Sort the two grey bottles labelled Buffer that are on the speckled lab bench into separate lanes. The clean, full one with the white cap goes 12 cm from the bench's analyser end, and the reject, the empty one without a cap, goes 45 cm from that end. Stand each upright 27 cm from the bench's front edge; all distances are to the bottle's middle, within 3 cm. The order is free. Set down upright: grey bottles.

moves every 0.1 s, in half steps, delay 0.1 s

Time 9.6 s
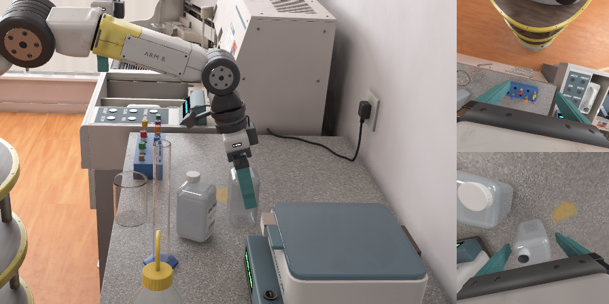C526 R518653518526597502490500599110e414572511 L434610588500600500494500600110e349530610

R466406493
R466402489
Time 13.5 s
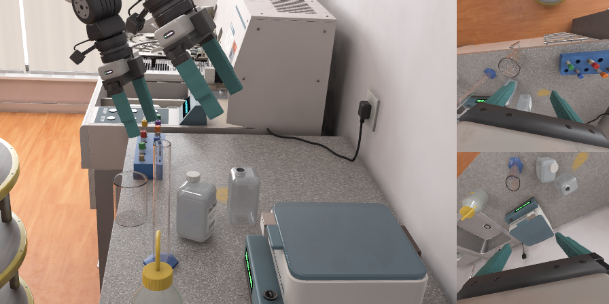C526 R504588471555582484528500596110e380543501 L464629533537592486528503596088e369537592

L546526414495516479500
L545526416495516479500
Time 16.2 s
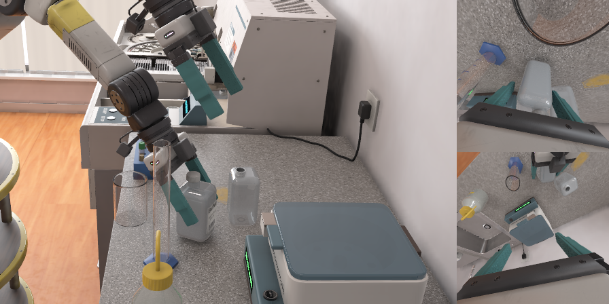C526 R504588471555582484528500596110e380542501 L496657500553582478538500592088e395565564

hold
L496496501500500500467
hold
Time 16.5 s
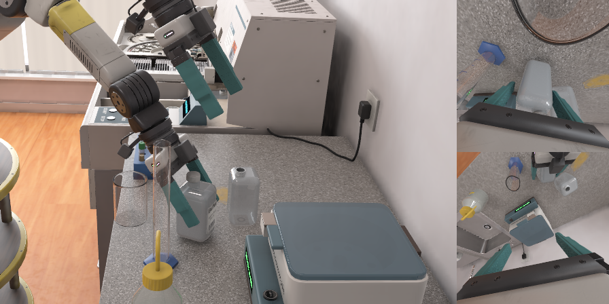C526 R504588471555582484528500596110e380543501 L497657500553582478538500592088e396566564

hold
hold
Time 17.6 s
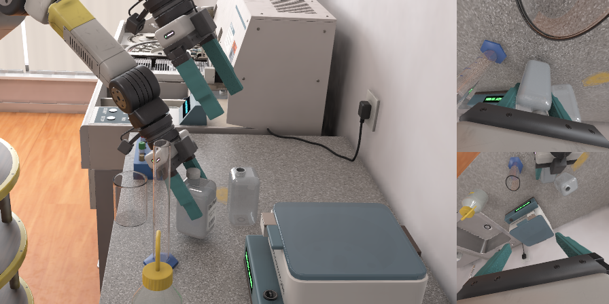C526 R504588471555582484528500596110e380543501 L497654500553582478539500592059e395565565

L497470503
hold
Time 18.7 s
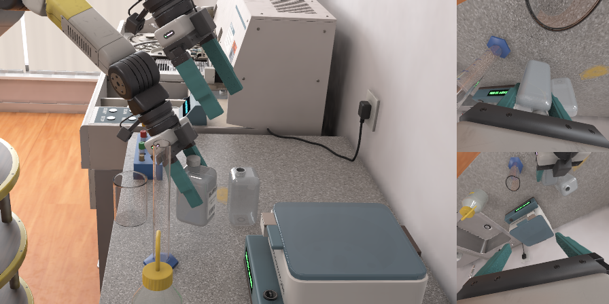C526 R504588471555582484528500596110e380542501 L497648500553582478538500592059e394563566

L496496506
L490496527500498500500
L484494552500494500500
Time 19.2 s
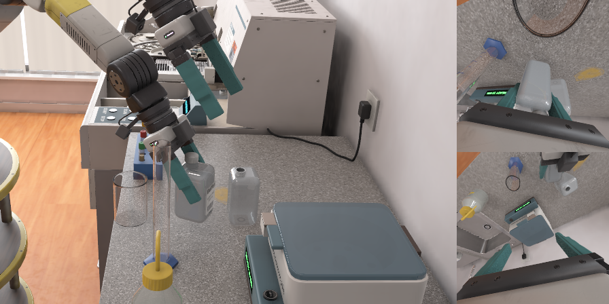C526 R504588471555582484528500596110e380542501 L495648505553582479537500593059e392559568

L484492610500488500500
L491492613500488500500
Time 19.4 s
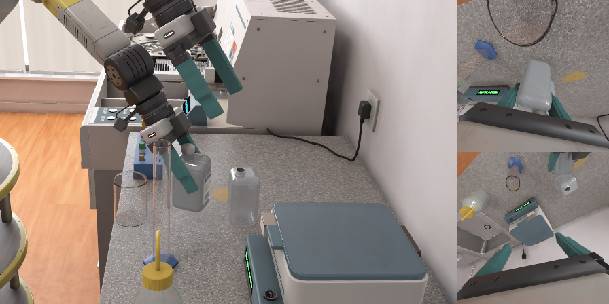C526 R504588471555582484528500596110e380543501 L493648518555582482531500595059e388552575

L498494613500488500500
L504494613501488502500
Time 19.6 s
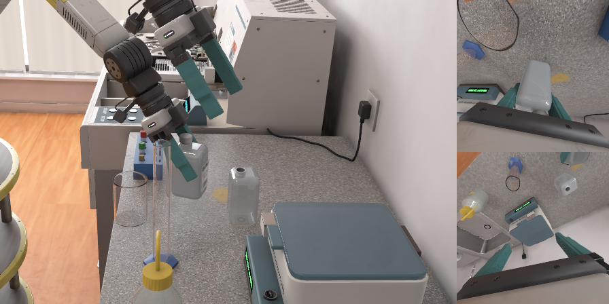C526 R504588471555582484528500596110e380543501 L492647531555582484527500596059e386549581

L510492613501486502500
L514494612500486500500
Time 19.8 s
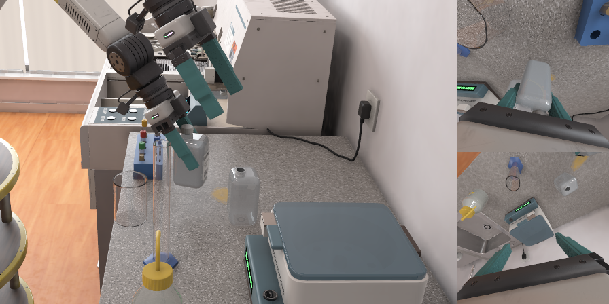C526 R504588471555582484528500596110e380543500 L493647543556582487523500597059e385547586

L520494610500488500500
L524496610502488499500
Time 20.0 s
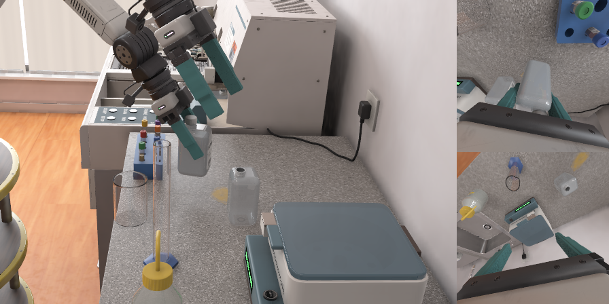C526 R504588471555582484528500596110e380543500 L495647555556582490518500598059e385547592

L532494608502486499500
L535496606500486500500
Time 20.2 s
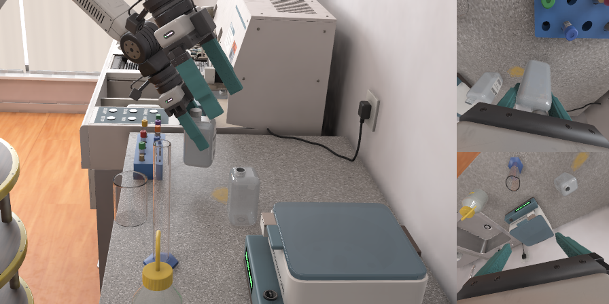C526 R504588471555582484528500596110e380543500 L498646567557582493513500599059e386547596

L541502604500486500500
L544506601499488498500
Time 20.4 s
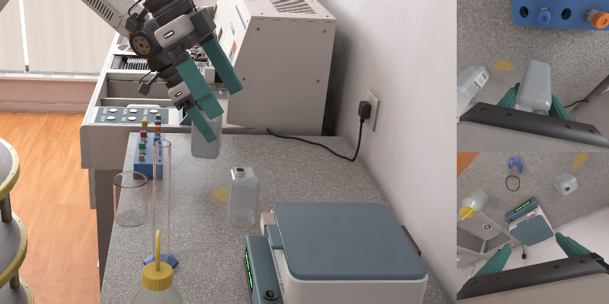C526 R504588471555582484528500596110e380543500 L502646575557582495509500600059e387548598

L547514592499490498500
L548520583500492500500
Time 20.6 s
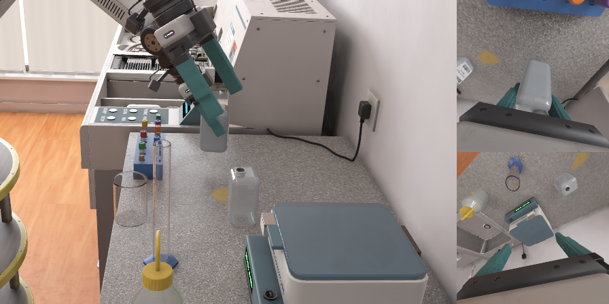C526 R504588472555582484528500596110e380543500 L508648589557582498503500600059e392552605

L538528561500494500500
L525530536
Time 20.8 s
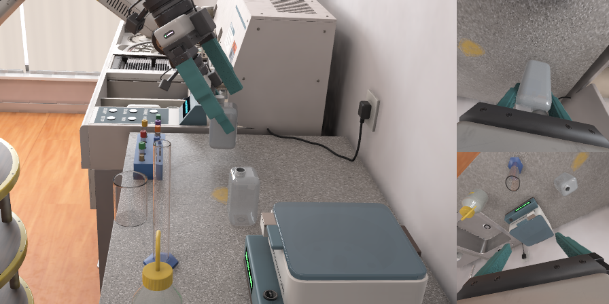C526 R504588472555582484528500596110e380542500 L514651597557582500500500600059e396557608

L512526515
L502520506
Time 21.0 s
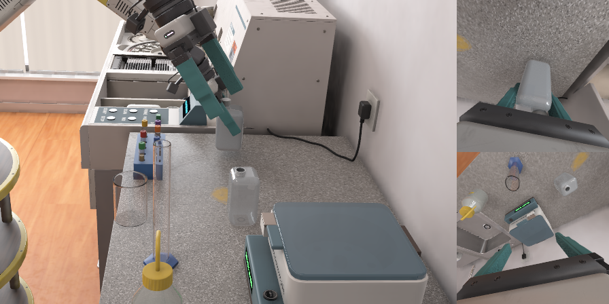C526 R504588472555582484528500596110e380542501 L516654600557582500500500600059e398558609

L499508503
hold
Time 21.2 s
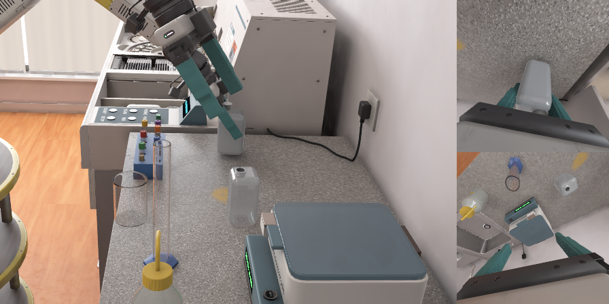C526 R504588472555582484528500596110e380542501 L516657601557582500500500600059e399559609

hold
hold
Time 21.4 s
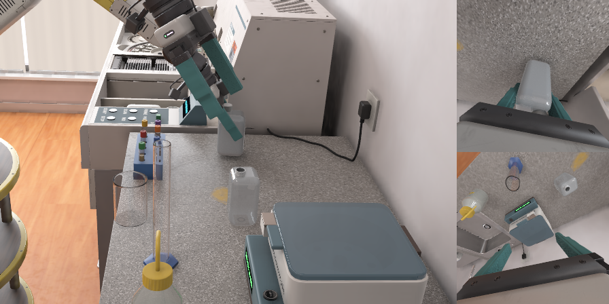C526 R504588472555582484528500596110e380542501 L516657601557582500500500600059e399560609

hold
hold
L497498499
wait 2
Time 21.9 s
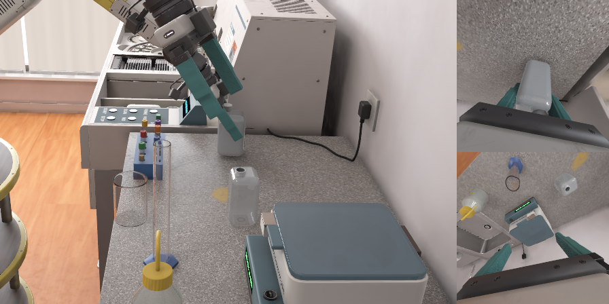C526 R504588472555582484528500596110e380542501 L516657600557582500500500600059e399560609

hold
L498500501500500500540
L498500501500500500540
L496500501500500500540
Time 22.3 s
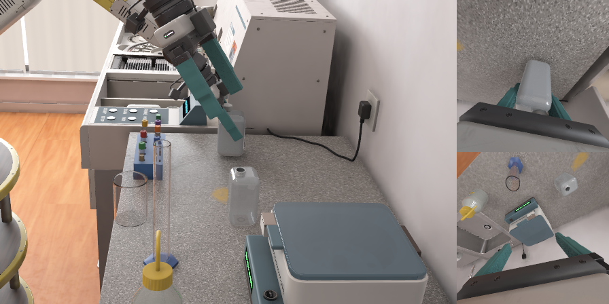C526 R504588472555582484528500596110e380542501 L517657600557582500500500600059e399560609

L496500501500500500540
L498498501500500500521
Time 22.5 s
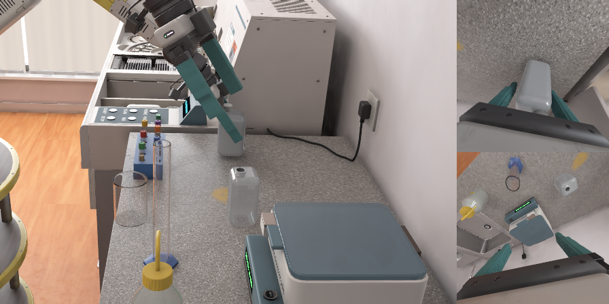C526 R504588472555582484528500596110e380543501 L516657600557582500500500600089e399560609

hold
hold
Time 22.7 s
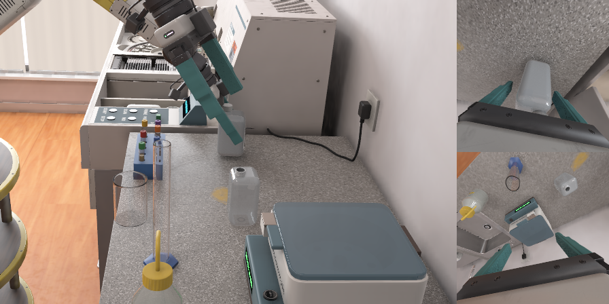C526 R504588472555582484528500596110e380543501 L517657600557582500500500600099e399560609

hold
hold
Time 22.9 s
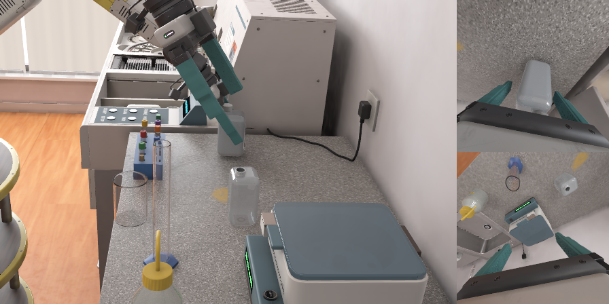C526 R504588472555582484528500596110e380543501 L517657600557582500500500600110e399560609

hold
L494496502
L480480503
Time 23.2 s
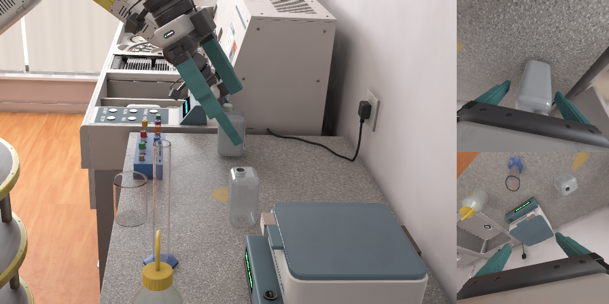C526 R504588472555582484528500596110e380543501 L516657600557582500500500600110e399560609

L463458503e470470511
L445438500
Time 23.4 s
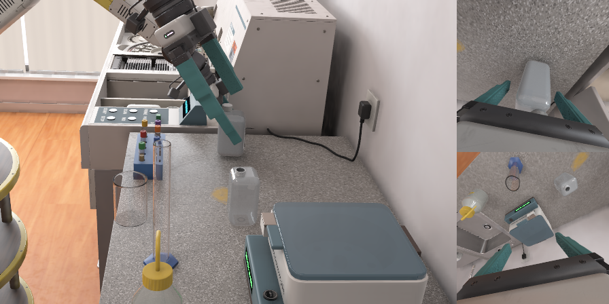C526 R504588472555582484528500596110e380543501 L514655600557582500500500600110e395556610

L435426502
L430420499
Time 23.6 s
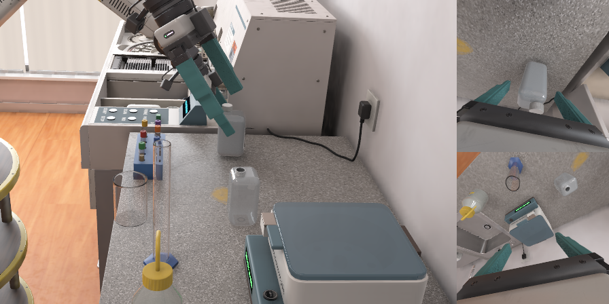C526 R504588472555582484528500596110e380543501 L509649601557582500500500600110e392553610

L430422499
L436430499
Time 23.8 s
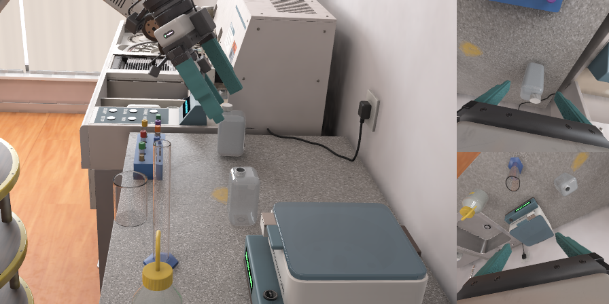C526 R504588472555582484528500596110e380543500 L500639600558582500500500600110e379543611

L448440502
L469466502
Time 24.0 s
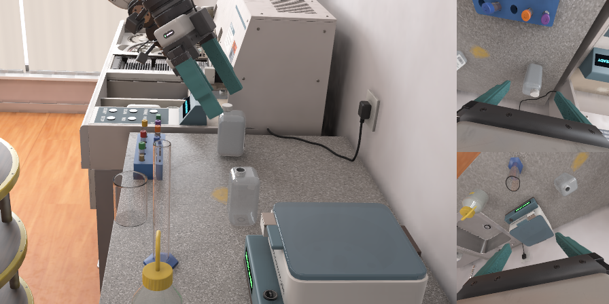C526 R504588472555582484528500596110e380543500 L494631600558582500500500600110e373539612

L488488502
hold
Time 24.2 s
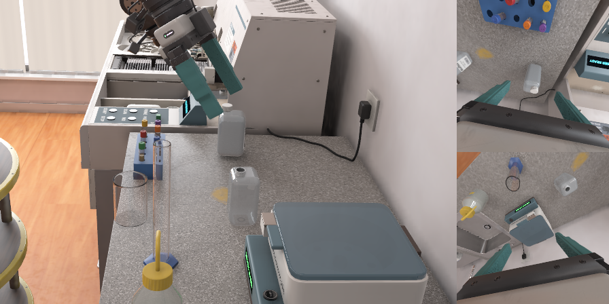C526 R504588472555582484528500596110e380543501 L491629600557582500500500600110e371538612

hold
hold
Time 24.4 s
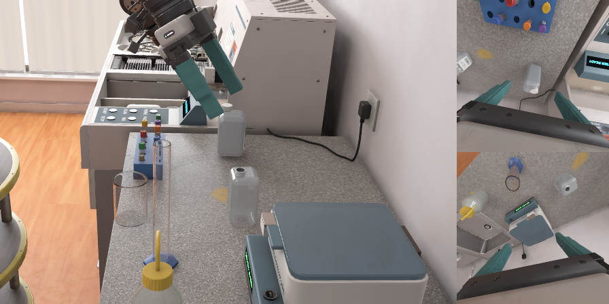C526 R504588472555582484528500596110e380543501 L491629600557582500500500600110e371538612

hold
hold
